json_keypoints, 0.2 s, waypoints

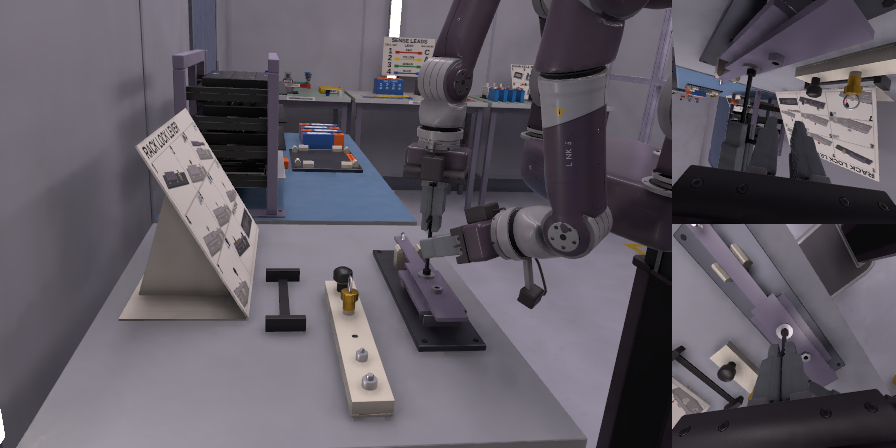R 338 -20 141, -1 0 -100, -89 46 1, 6. L 354 60 129, 51 -76 -41, 83 56 1, 18. Base. Camera 603 834 419, -12 -94 -31, -99 11 5
{"right": {"points": [339.5, -19.6, 261.1, 349.8, -26.0, 141.0, 327.1, -14.4, 141.2]}, "left": {"points": [292.0, 150.4, 178.0, 369.4, 70.4, 129.5, 338.0, 49.1, 129.2]}, "base": [0.0, 0.0, 0.000]}

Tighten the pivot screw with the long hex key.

{"right": {"points": [339.2, -17.6, 259.4, 347.1, -22.4, 139.3, 329.2, -13.3, 139.5]}, "left": {"points": [292.1, 150.5, 178.1, 369.4, 70.4, 129.4, 337.9, 49.1, 129.2]}}
